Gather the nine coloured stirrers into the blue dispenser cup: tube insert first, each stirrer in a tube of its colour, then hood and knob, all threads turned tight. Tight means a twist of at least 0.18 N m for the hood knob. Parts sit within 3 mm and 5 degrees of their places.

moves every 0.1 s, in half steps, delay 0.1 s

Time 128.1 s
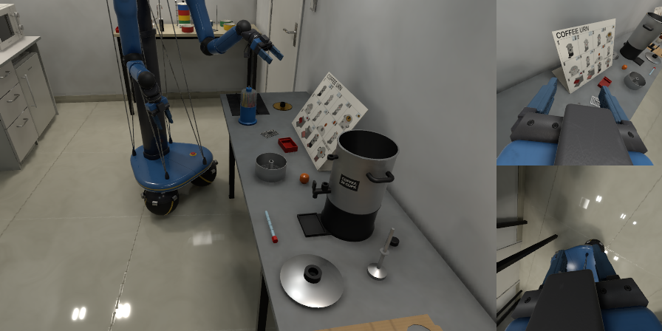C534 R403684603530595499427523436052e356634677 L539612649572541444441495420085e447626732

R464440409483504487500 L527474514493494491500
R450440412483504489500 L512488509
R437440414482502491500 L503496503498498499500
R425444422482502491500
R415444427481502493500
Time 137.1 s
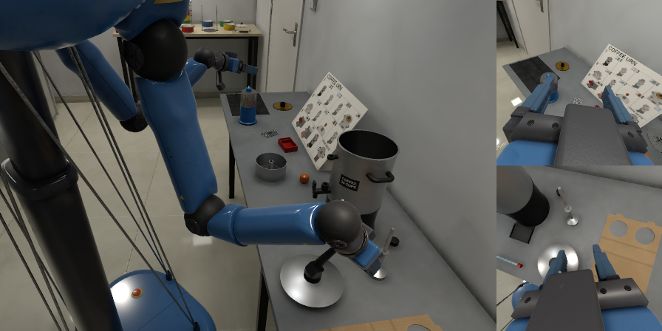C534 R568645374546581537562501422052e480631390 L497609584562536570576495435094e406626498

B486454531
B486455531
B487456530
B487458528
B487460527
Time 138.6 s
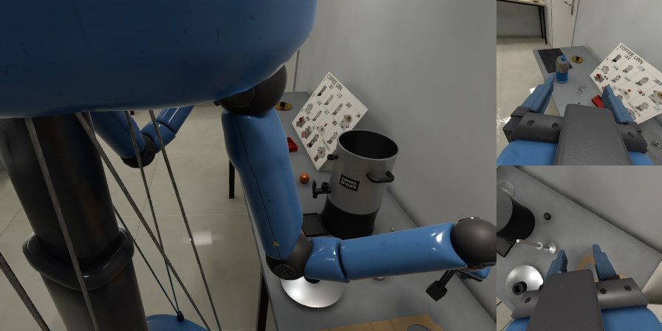C534 R613645372534581548581501441052e522631365 L487609556541536584591495458094e423626449

B496488508
B497491506
B498494504
B499496503
hold
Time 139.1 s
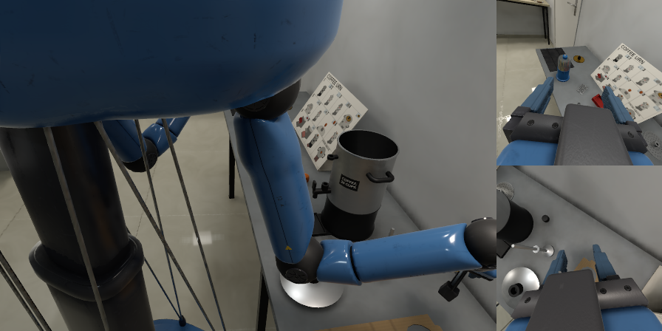C534 R616645373533581549582501443052e526631363 L487609554539536585591495460094e425626446

hold
hold
R503504508498496499500
R508514518496488500500
R514526537493478502500
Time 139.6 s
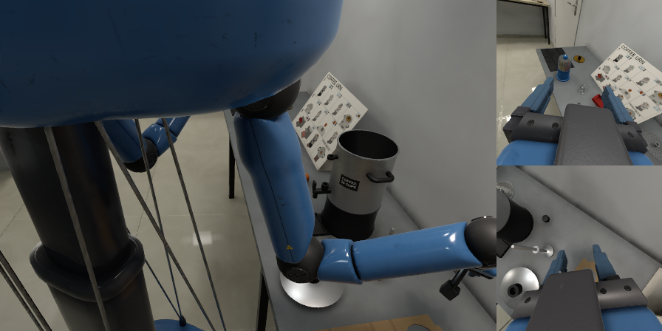C534 R617647376530582549585499448052e527631363 L487609554539536585592495460094e425626446

R518536554490468503500
R519542567487460501500
R516546577485456501500
R510546581487454501500
R503544582487454501500
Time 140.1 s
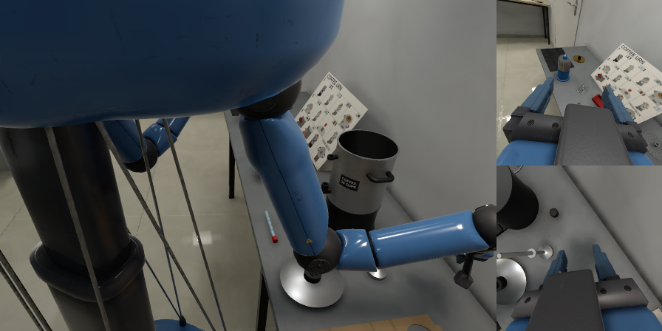C534 R621659396509588546599497486052e537627368 L487609554539536585592495460094e425626446

R498542583487454499500
R494542583487452499500
R488540581487450501500
R481538578489452502500
R478538569491460501500
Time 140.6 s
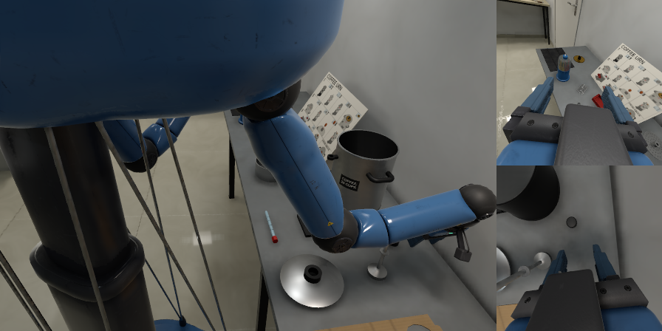C534 R619670416491593536596499528052e546623379 L487609554539536585592495460094e425626446

R480538557494468500500
R486530537496480499500
R491522518498492499500
R495512507
hold
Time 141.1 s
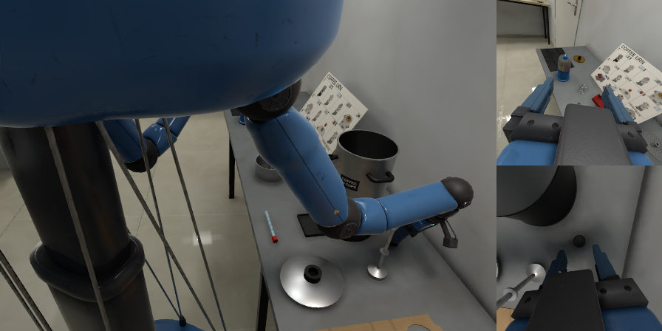C534 R615678426486594531590500543052e547621384 L487609554539536585592495460094e425626446

hold
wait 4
R502500501
R502504501
R500514504
R496526509
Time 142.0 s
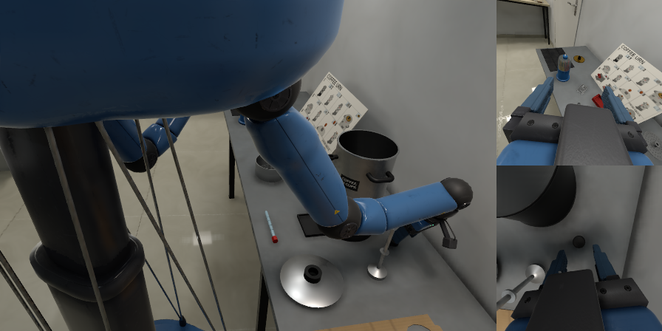C534 R615678426486594531590500543052e548621384 L487609554539536585592495460094e425626446

R493536512
R493540512
R496532511
R497520507
hold
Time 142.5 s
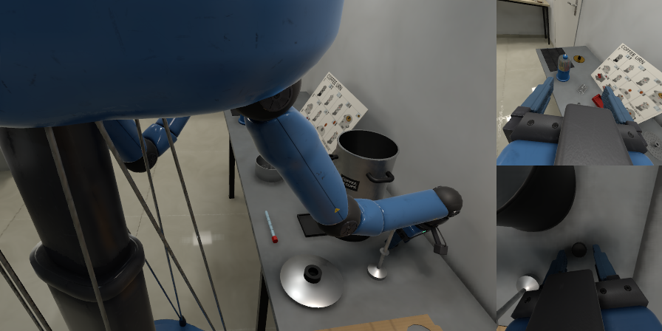C534 R614688429486594531590500543052e548621385 L487609554539536585592495460094e425626446

hold
R500498500500500500460
R500500500500500500460
R500500500500500500460
hold
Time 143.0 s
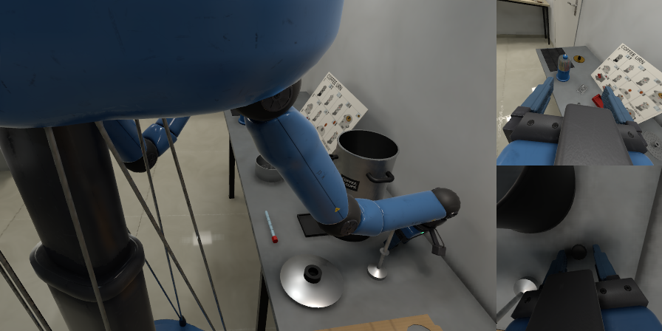C534 R614688429486594531590500543040e548621385 L487609554539536585592495460094e425626446

R500498500500500500460
hold
hold
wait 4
R500488494
R501474487
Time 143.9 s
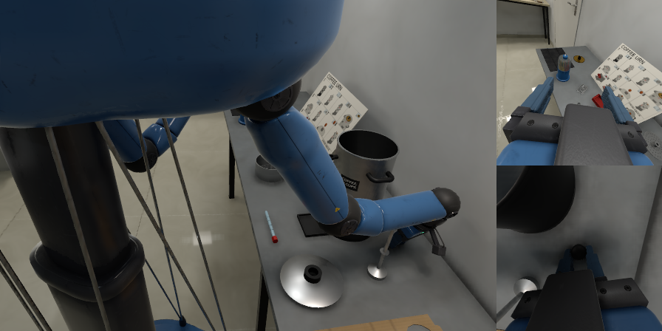C534 R614688429486594531590500543027e547621385 L487609554539536585592495460094e425626446

R501458475500506500500
R502446460500514500500
R502442445499524502500
R500442434499532502500
R494444427500536500500
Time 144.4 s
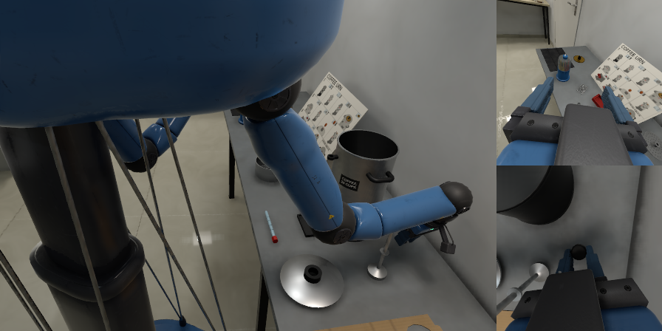C534 R615675419490594532595500530027e542624379 L487609554539536585592495460094e425626446

R489446423500540500500
R484450423500542500500
R480456424500542500500
R475464426502540501500
R471472429502540501500
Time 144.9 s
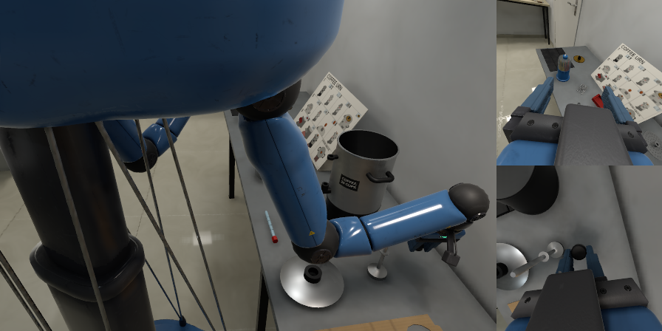C534 R611661398504594534600499492027e531630371 L487609554539536585592495460094e425626446

R468482432502542501500
R463488434502542501500
R458496437502540501500
R456500440500540500500
R457504449500538500500
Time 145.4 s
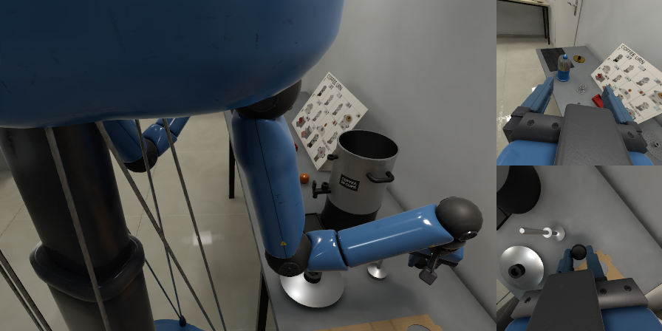C534 R601657379517593532589500454027e516633368 L487609554539536585592495460094e425626446

R460506459503532499500
R470506471503522499500
R483504483500514500500
R492502493
hold
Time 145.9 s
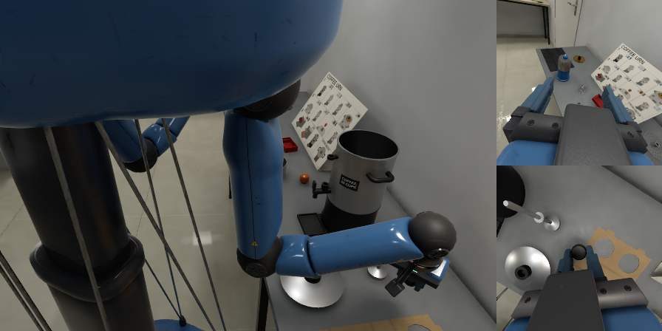C534 R593658371524593528576500435027e506634369 L487609554539536585592495460094e425626446

hold
hold
hold
B500506495
B501516486
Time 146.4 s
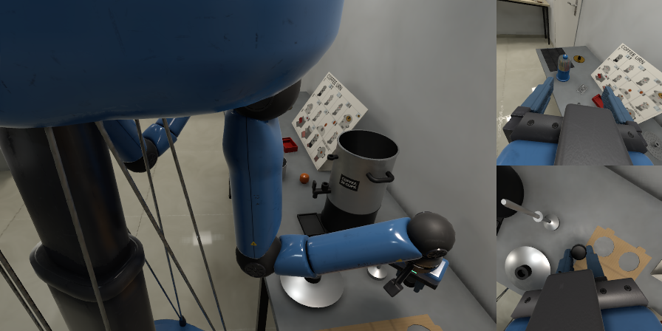C534 R592659370524593528576500435027e505634369 L488609554540536584591495459094e425626446

B502529475
B503539467
B504548459
B505554453
B505558449
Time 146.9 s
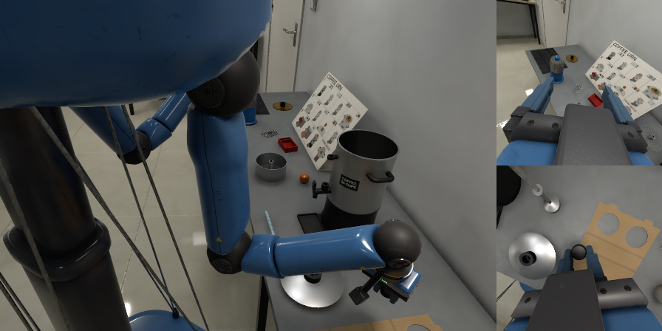C534 R571658362528593525567500425027e485634372 L492609558551536579585495448094e415626459

B506559448
B506559448
B505556451
B504550456
B504543462
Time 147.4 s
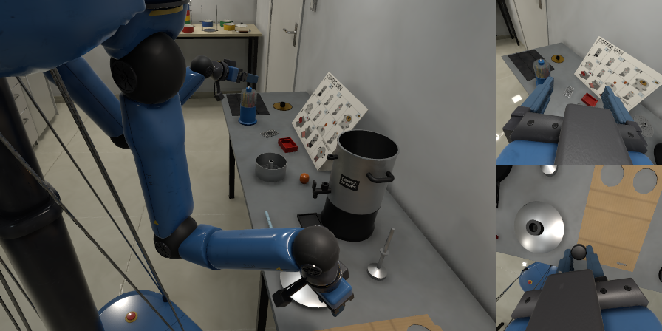C534 R537658355533593519550500413027e457634381 L499609564566536567573494431094e406626480

B503534469
B502524478
B501513489
B501505497
B504505500
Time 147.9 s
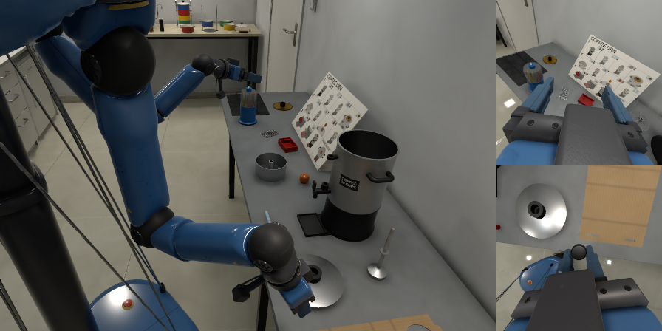C534 R528658355533593517545500411027e448634386 L502609565569536563569495428094e403626489

B509512499
B514520498
B519527498
B524533498
B528538497
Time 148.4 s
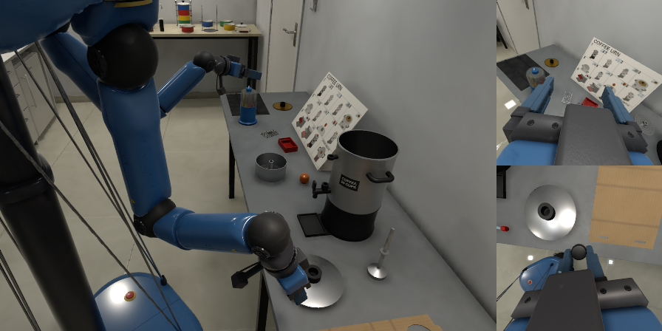C534 R526658367533593517545500411027e446634400 L502608578569536563568495427094e402626502

B531541497
B533544497
B535547496
B537549496
B538551496
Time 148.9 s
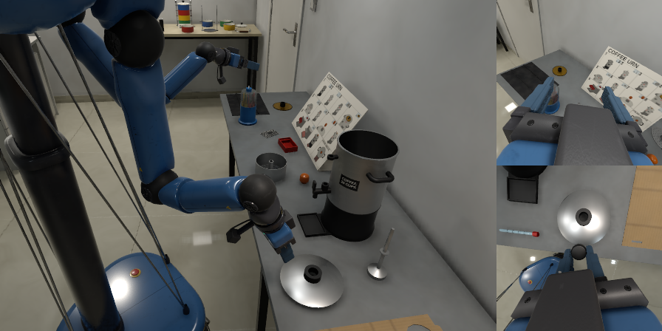C534 R522658400534593516543500410027e443634430 L501609611570536561567495426094e400626533

B538552496
B538551496
B537549496
B535547496
B533544496
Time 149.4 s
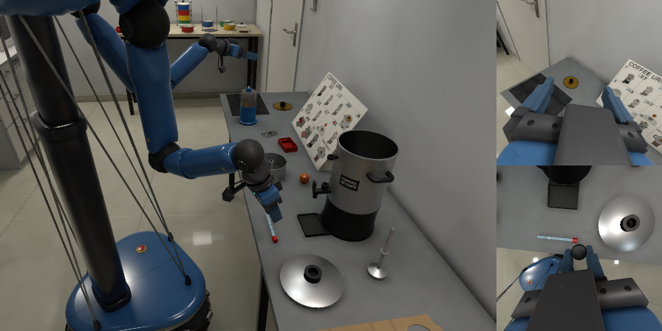C534 R519658429534593515542500409027e439634464 L500609640571536560566495425094e398626568

B530541497
B526536498
B523531498
B519525498
B514519498
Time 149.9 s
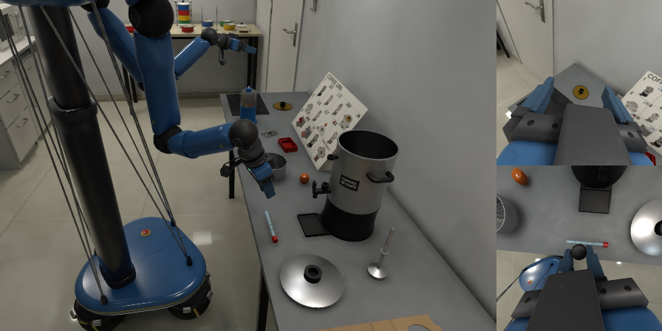C534 R516658452534593515541500409027e437634487 L500609663572536560565494425094e397626591

B509512499
B504506499
hold
R500500496
hold
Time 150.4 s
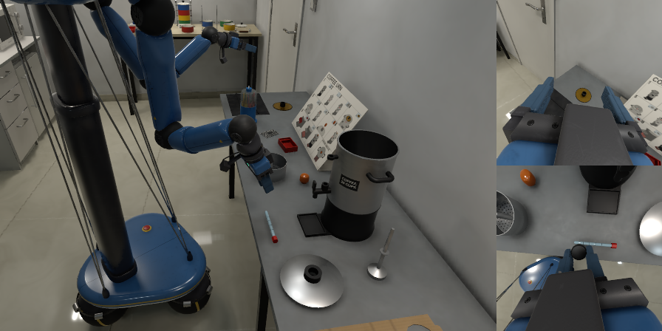C534 R516658455534593515541500409027e437634491 L500609666572536559565495424094e397626595

hold
hold
hold
hold
hold
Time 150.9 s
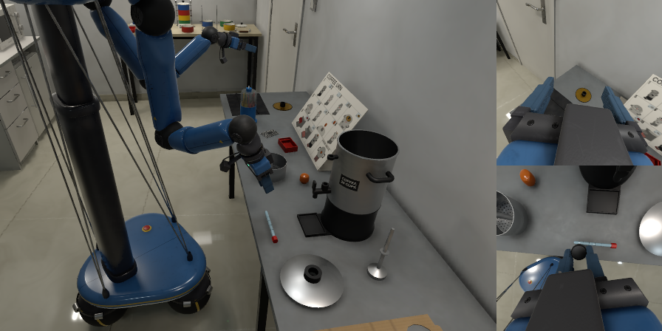C534 R516658455534593515541500409027e437634491 L500609666572536559565495424094e397626595

R507496509500498500500 L499504491
R515492523500494500500 L498514482
R530486546500488500500 L495526468499498502500
R543480568500482500500 L493538452497498503500
R551476586500478500500 L491548441
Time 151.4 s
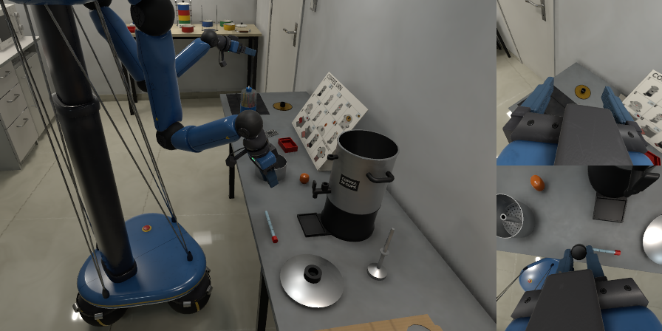C534 R522655465532593518548500413027e439634490 L499614659571537560566495425094e394628591

R552474599502476501500 L485554432499500502500
R550472609502476501500 L480560428500502504500
R547470617500476500500 L478566429
R543472622500476500500 L475574432501504503500
R539472626502476501500 L471578431503506503500
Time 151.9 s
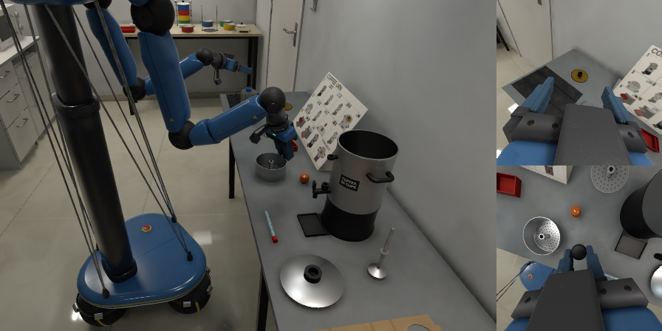C534 R536648498526593524568500427027e451633491 L493634638571539559564497424094e380633581

R533474631502476501500 L468580432503506503500
R530474634500474500500 L469582437502506501500
R526476634500474500500 L476584452502506501500
R519478636502476501500 L486584469501506503500
R512480637502476501500 L500584489
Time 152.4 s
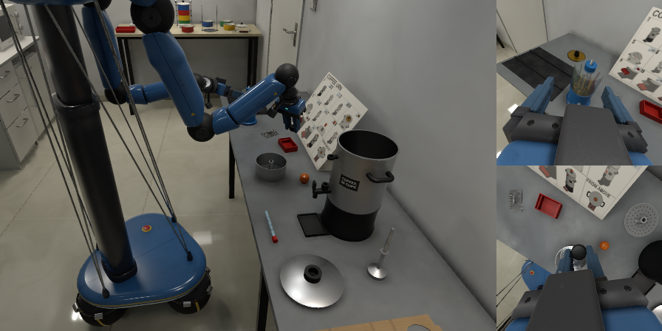C534 R543641535519594529583500445027e465629500 L487657625573539556560500420094e366634576

R506482640500476500500 L509580504
R498484640500476500500 L512560509
R489486639500474500500 L508538507
R481488634500476500500 L501518503
R473488633502476501500
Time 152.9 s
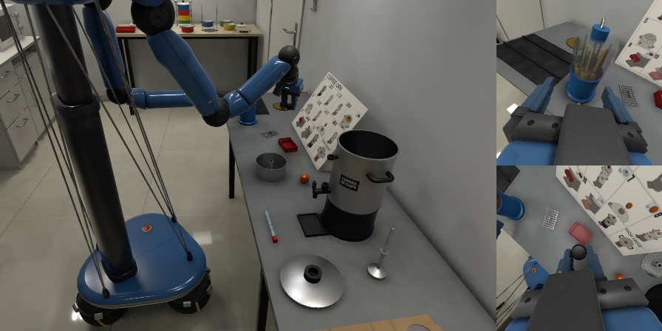C534 R541638569512594532593500463027e473622516 L489669627573539555560500420094e368634576

R465490630502476501500
R458492627500476500500 L500498500
R448494624501474498500
R440494618500474500500
R429494612500476500500
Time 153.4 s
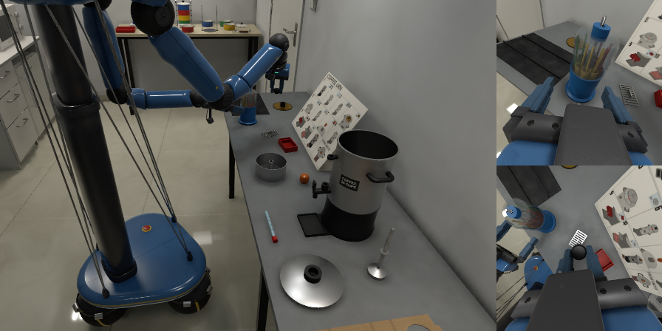C534 R526636607504594533599500489027e474614533 L489669627573539555560500420094e368634576

R421494607502476501500
R413496599502476501500
R407498591500478500500
R416504573501480498500
R433508551503484499500
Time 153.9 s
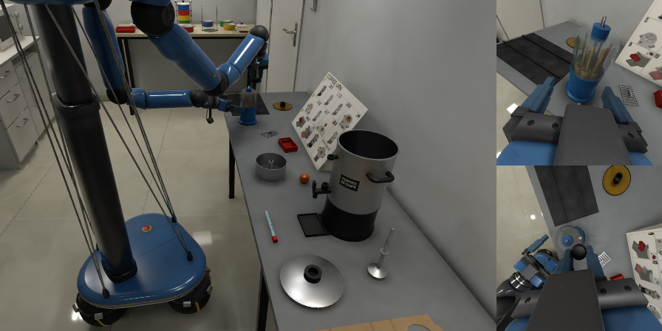C534 R505636630498594533600499508027e467609547 L489669627573539555560500420094e368634576

R459510529502490501500
R480510512
hold
hold
R501500498
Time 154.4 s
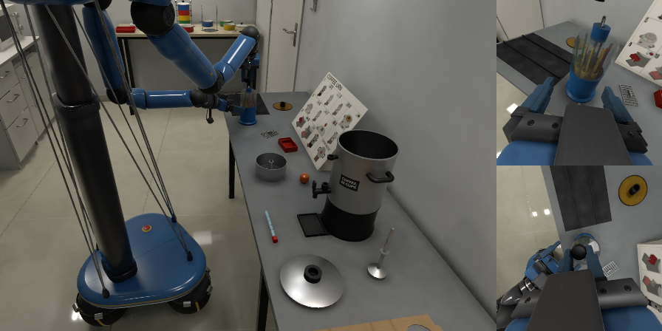C534 R499638634496594534599500512027e464609548 L489669627573539555560500420094e368634576

hold
R500500500
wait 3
R503500497
R507500494
R507500494
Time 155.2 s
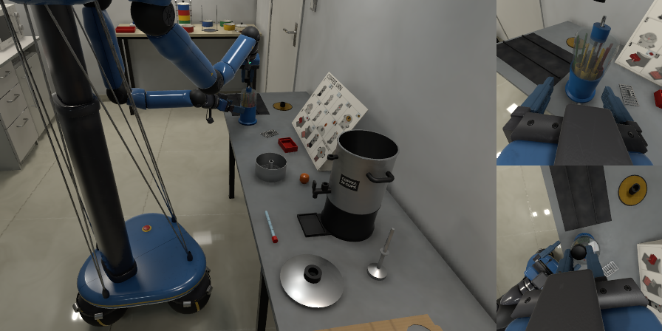C534 R499638633496594534599500512027e465609548 L489669627573539555560500420094e368634576

R507500494
R507502492
R507502494
R504502495
R503504497
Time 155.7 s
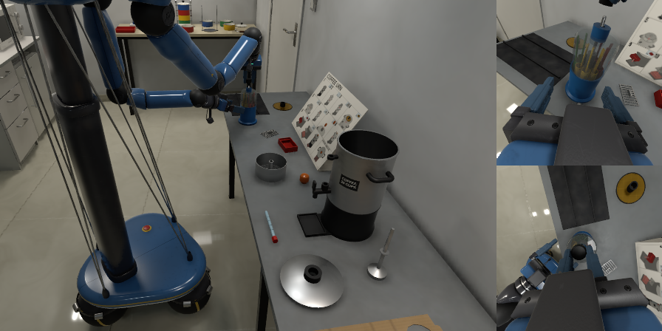C534 R501638632496594534599500512027e465610547 L489669627573539555560500420094e368634576

R503508499
R501510498
R500510500
R500508500
R500508500
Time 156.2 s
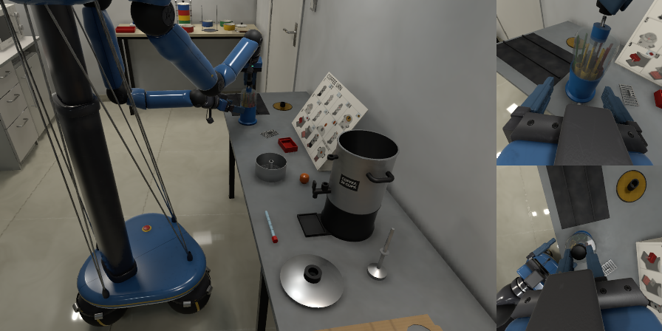C534 R502641631496594534599500512027e465610546 L489669627573539555560500420094e368634576

R498508499
R500500500
hold
hold
hold
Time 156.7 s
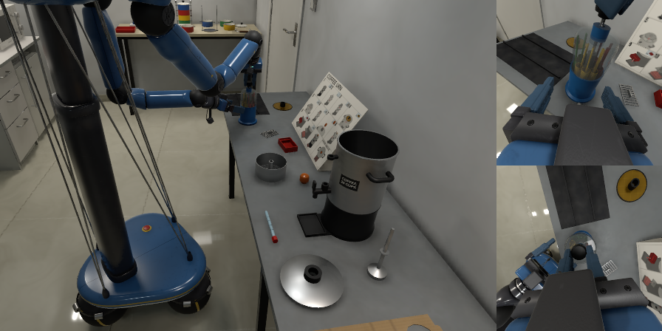C534 R502641631496594534599500512027e465610546 L489669627573539555560500420094e368634576

hold
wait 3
R502500501
R499500502
R497500503
R497500501
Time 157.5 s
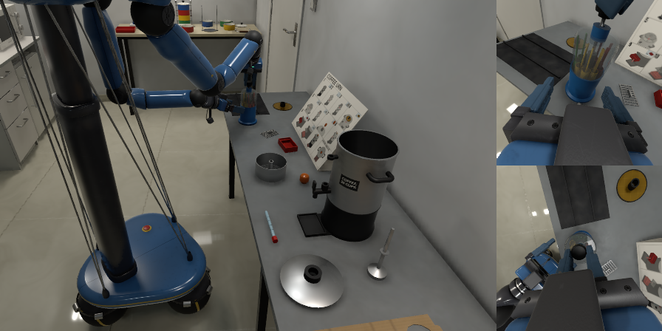C534 R502641632496594534599500512027e465610546 L489668627573539555560500420094e368634576

R499500497
hold
R501500503
R499500502
R497498501
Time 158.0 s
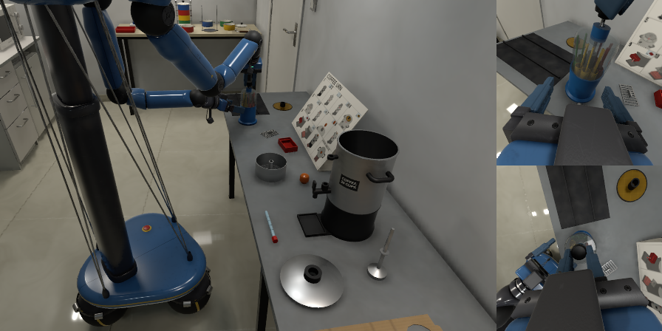C534 R502642632496594534599500512027e465610546 L489669627573539555560500420094e368634576

R498498499
R501500498
hold
hold
R499502502
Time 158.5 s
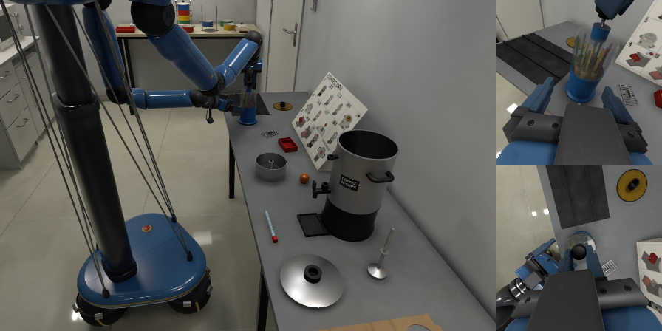C534 R502642631496594534599500512027e465610546 L489669627573539555560500420094e368634576

R499504502
R500506500
R500508500
R500508500
hold
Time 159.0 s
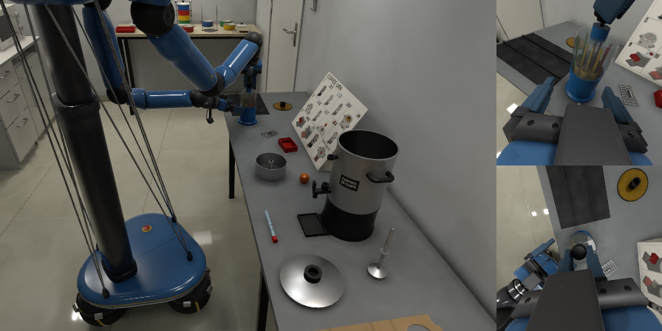C534 R502643631496594534599500512028e465611546 L489669627573539555560500420094e368634576

hold
hold
hold
hold
hold
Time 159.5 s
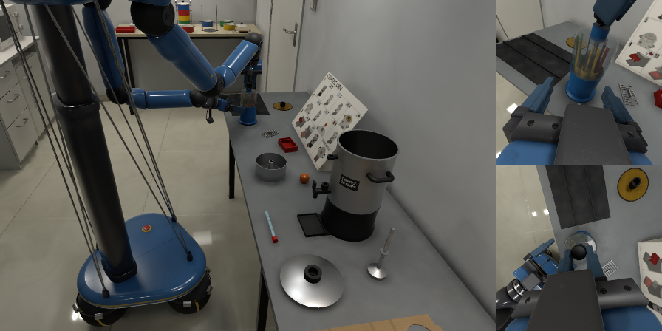C534 R502643631496594534599500512027e465611545 L489668627573539555560500420094e368634576

hold
hold
hold
hold
R499502502498500499500
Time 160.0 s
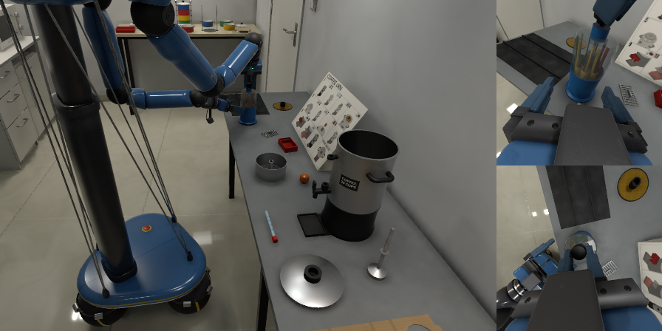C534 R502643631496594534599500512027e465611545 L489668627573539555560500420094e368634576

hold
hold
hold
L503500497
L507500492
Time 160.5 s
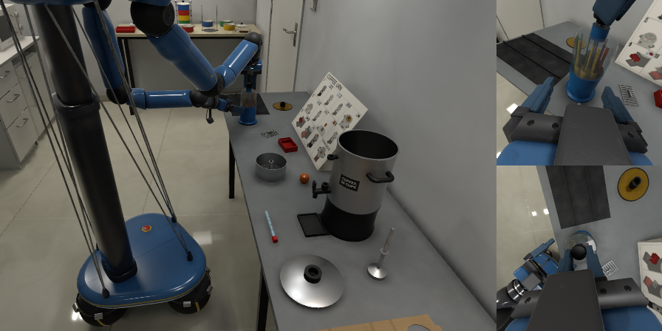C534 R502643631496594534599500512027e465610546 L489669626573539555560500420094e369634576

L511498489
L512498490
L517504500
L524510511
L532514523
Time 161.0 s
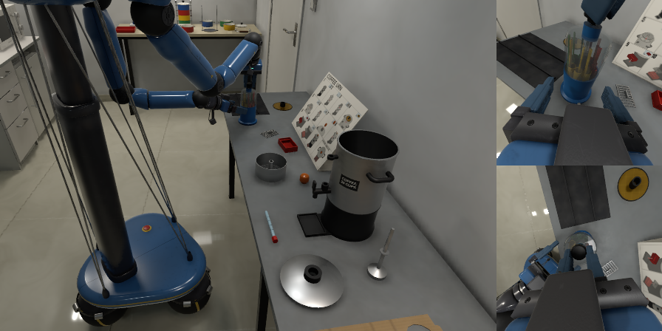C534 R502643631496594534599500512027e465610546 L493669626573539555560500420094e373634577

L538516530
L540518530
L537516527
L527510519
L515506512
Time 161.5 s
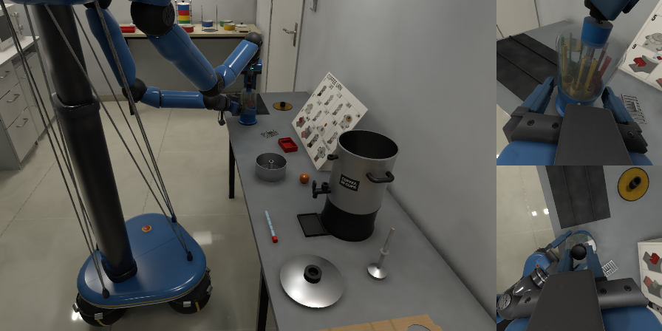C534 R502643631496594534599500512027e465610546 L503673633573539555560500420094e385632581

L506504507
hold
hold
L500500500500500500478
hold
hold
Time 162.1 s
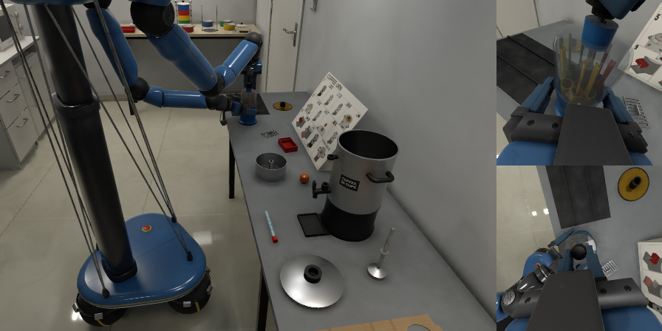C534 R502643631496594534599500512027e465610546 L504674634573539555560500420093e386631581

hold
hold
hold
hold
L500500500500500500490
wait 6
R500500500500500500500
hold
hold
hold
R499500502500500500513
hold
hold
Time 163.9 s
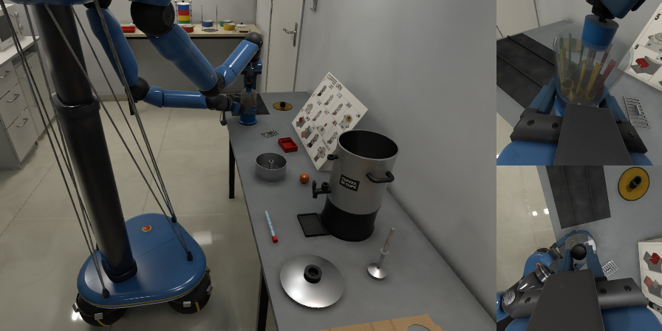C534 R502643631496594534599500512028e465610546 L504674634573539555560500420078e386631581

hold
hold
hold
R500498500498498499500
R500500500496494499500
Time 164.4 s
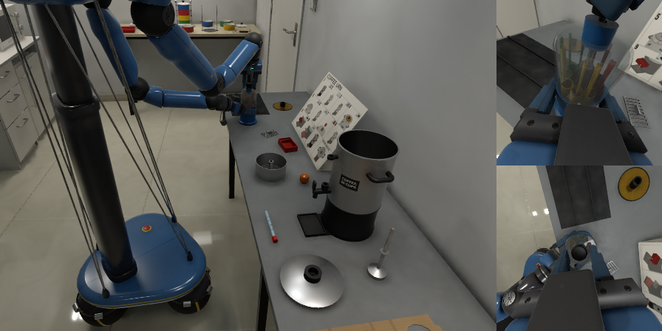C534 R502643631495594533599500513040e465610546 L504674634573539556560500420078e386631581

R500502500493488497500
R497502501487480495500
R497502501483476494500
R499502502481474493500
R500502500481472493500
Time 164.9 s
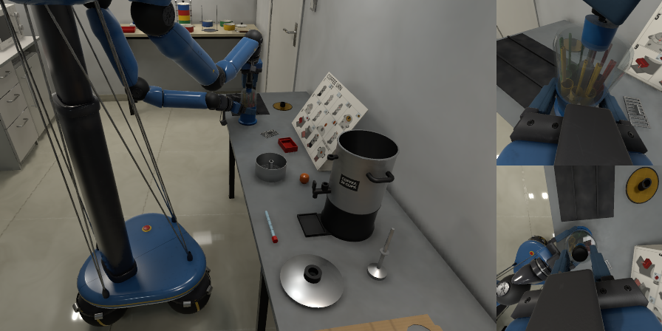C534 R502644632495598518594498534040e467604552 L504674634573539556560500420078e386631581

R500500500481472493500
R500500500481472493500
R500500500483472494500
R500500500486476492500
R499500502490484494500
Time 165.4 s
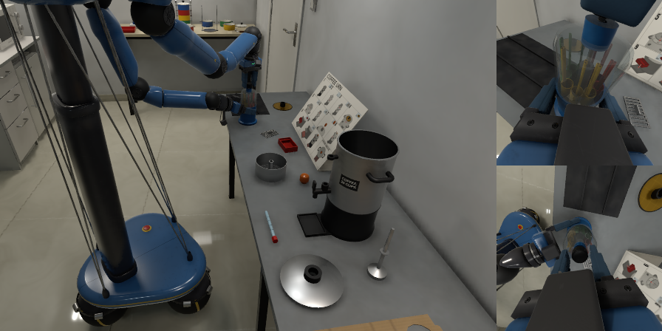C534 R502644632499600502583500556040e467596559 L504674634573539556560500420078e386631581

R499500502493490497500
hold
hold
hold
R500500500500460500500
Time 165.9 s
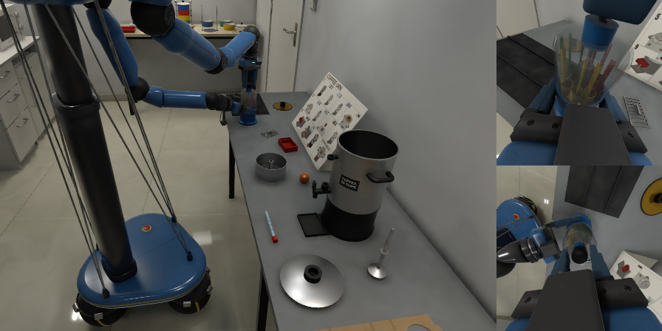C534 R502644632500600500581500558040e467594561 L504674634573539556560500420078e386631581

R500500500500420500500
R500500500500408500500
R498500499500408500500
R498500499500406500500
R500498500500406500500
